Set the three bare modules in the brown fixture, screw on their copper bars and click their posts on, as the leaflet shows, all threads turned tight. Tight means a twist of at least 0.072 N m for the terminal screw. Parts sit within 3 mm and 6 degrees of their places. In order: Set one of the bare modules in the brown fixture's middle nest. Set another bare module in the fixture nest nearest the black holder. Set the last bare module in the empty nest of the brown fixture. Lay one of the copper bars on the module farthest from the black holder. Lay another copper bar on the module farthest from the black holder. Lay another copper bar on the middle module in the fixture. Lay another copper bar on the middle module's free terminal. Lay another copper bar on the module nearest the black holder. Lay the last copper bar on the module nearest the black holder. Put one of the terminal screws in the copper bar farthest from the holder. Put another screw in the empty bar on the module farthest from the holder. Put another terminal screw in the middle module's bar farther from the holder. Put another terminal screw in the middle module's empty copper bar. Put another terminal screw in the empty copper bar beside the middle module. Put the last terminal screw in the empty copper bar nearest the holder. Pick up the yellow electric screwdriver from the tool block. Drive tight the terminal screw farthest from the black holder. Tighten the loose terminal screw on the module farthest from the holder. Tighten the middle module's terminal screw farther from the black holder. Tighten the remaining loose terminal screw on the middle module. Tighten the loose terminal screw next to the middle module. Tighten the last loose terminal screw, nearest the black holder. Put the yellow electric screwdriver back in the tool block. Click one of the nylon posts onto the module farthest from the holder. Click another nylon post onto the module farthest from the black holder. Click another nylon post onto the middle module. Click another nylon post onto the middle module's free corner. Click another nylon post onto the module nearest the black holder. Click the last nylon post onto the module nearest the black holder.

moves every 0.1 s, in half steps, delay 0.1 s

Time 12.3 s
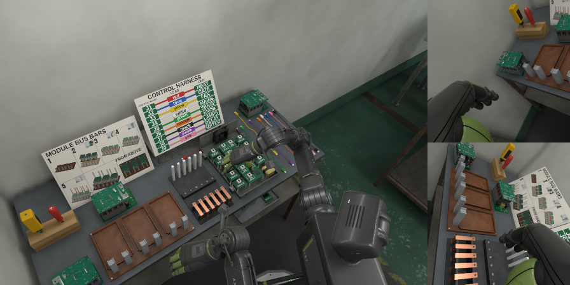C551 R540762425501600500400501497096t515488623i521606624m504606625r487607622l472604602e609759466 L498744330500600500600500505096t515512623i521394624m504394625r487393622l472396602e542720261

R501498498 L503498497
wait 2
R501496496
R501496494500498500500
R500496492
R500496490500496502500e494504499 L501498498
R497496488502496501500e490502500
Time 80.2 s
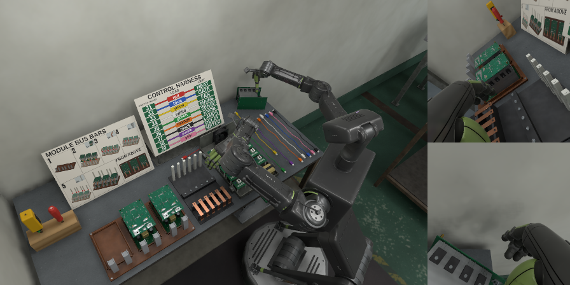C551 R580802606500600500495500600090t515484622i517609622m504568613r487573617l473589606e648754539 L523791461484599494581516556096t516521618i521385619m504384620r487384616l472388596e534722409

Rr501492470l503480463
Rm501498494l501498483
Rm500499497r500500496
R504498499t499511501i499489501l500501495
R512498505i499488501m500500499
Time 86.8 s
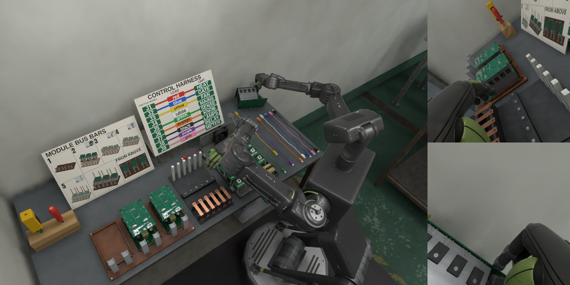C551 R583808607494595530477470592000t517536624i517549625m506545563r490543555l478542551e664758540 L523791461485599494581516556096t516521618i521385619m504384620r487384616l472388596e534722409

R497488488517488504500t500513496i502486494
R498492490513490503500t500511496i501487494
R498492492509492502500
Rt501513495i501485493
Rt501517494i503483492
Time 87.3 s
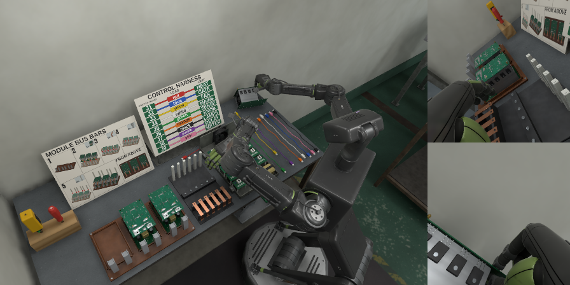C551 R582806606488591540470458586000t517535624i517549625m506545563r490543555l478542551e668759539 L523791461484599494581516556096t516521618i521385619m504384620r487384616l472388596e534722409

Rt502520493i504481491
Rt502523491i504478489
Rt503526488i506474485
R501494494505496503500t503527487i506472484
R500492492509494504500t503528487i506471483
R502492491514490505500t502525489i505475486
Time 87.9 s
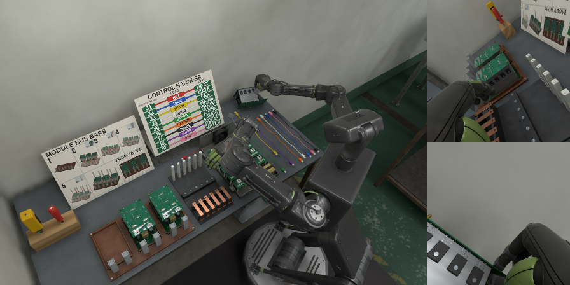C551 R582806605486589543468455583000t517536624i517548625m506545563r490543555l478542551e669759539 L523791461485599494581516556096t516521618i521385619m504384620r487384616l472388596e534722409

R502492489516486506500t501521492i504478489
R504492489518486508500t501514496i503486494l500500499
R504492489521484509500t500512496i502487494
R505494488521484511500
R507496488519484512500
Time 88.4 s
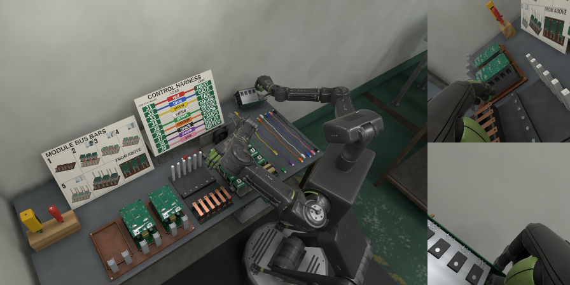C551 R583805604472579555462439569000t519535624i522549625m506545563r490543555l478542550e677761538 L523791461485599494581516556096t516521618i521385619m504384620r487384616l472388596e534722409

R507500488517482512500t499515495i498484493l501500501
R507502488515482513500t498519493i497482491
R513504487513486509500t498521492i498478489r500500501
R521506483510492508500t501523491i504476487
R524508482508496506500t502525489i506473485
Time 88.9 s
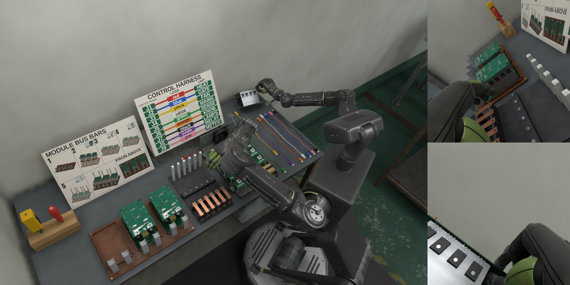C551 R584805600457568559460427555000t518537624i517549625m506545563r490543556l478542551e683763536 L522791461485599494581516556096t516521618i521385619m504384620r487384616l472388596e534723409

R524510482507500504500t502527488i506470483
R524514482507502502500i507469482
R526516481507502502500t501525488i506470483
R529520483507502502500t501524489
R530524487504502501500
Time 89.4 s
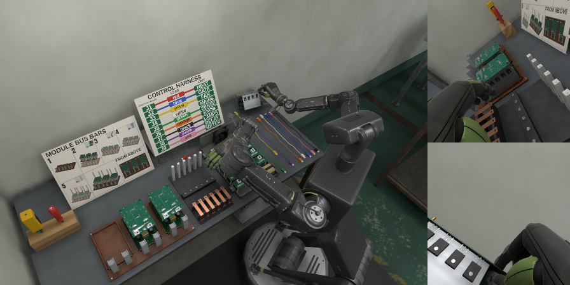C551 R587805594452562563464421550000t518539623i517551625m506545563r490543556l478542551e686764535 L522791461485599494581516556096t516521618i521385619m504384620r487384616l472388596e534723409

R527526492504502501500
R525528494t500526488
R521526501500504498500
hold
hold
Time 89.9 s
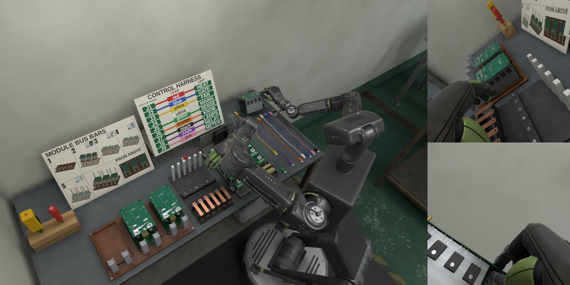C551 R589806590450557565467418546000t519540623i517552626m506545563r490543556l478542551e689764534 L522791461485599494581516556096t516521618i521385619m504384620r487384616l472388596e534723409

R513516509
R510512506
R505506503
R502500501499502496500
R501498506500500498500
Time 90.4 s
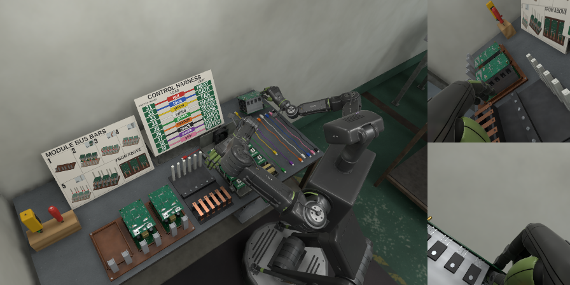C551 R589806589451558565466419547000t518539623i517551626m506545563r490543556l478542551e689764534 L523791461485599494581516556096t516521618i521385619m504384620r487384616l472388596e534723410

R503498514501496498500
R504498518502496500500t501526487
R505500521502496500500
R506500523502496500500
R508502525502494500500
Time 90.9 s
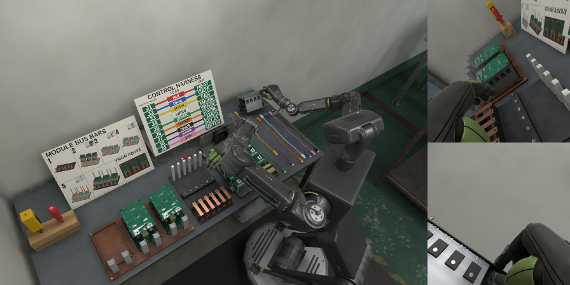C551 R588805593447557563464418544000t519539623i517551626m506545563r490543556l478542551e689764534 L522791461485599494581516556096t516521618i521385619m504384620r487384616l472388596e534723409

R510502524502494500500
R510502524502496500500
R508504525502496500500
R508504523502496500500
R508504523502494500500
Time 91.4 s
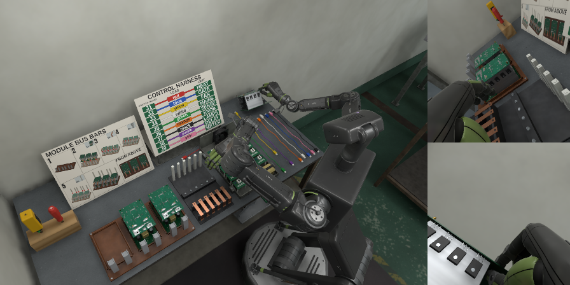C551 R588805598443556560461417540000t519540623i517551626m506545563r490543556l478542551e688764534 L523791461484599494581516556096t516521618i521385619m504384620r487384616l472388596e534723409

R508504523504494499500
R508504523504496499500
R509504519502498500500
R511504512t498522489
R510504508e493496504
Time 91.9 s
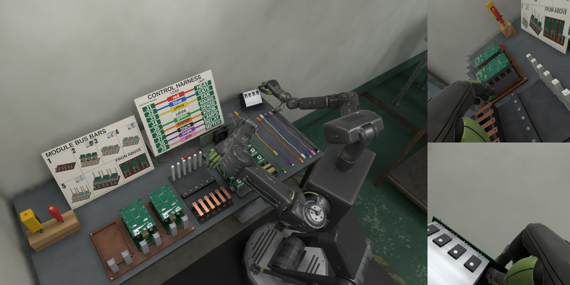C551 R588806601440555558460416537000t520542622i517551626m506545563r490543556l478542551e687765534 L522791461485599494581516556096t516521618i521385619m504384620r487384616l472388596e534723409

hold
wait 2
R509502504
R507500504
R505496503
R503494503
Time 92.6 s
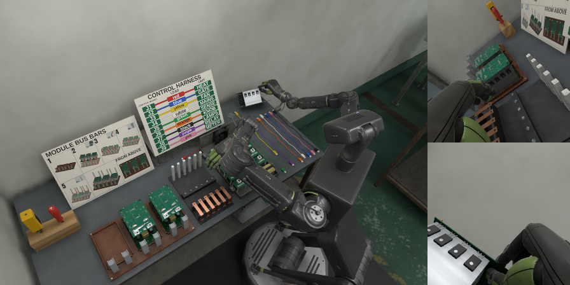C551 R587805602440555558459417537000t521541622i517551626m506545563r490543556l478542551e686764535 L523791461485599494581516556096t516521618i521385619m504384620r487384616l472388596e534723410

R502492501502500501500
R500490502
R500486500
R498484500t496524488i506469482
R498484499
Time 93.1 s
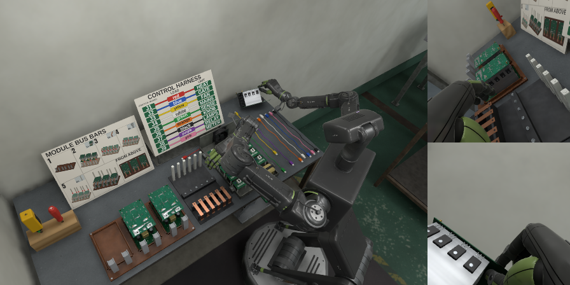C551 R587805602440555558459417537000t520539623i517550625m506545563r490543556l478542551e686764535 L523791462484599494581516556096t516521618i521385619m504384620r487384616l472388596e534723409

hold
R499488496i506471484
hold
R501492498
hold
Rt498525489i506472485
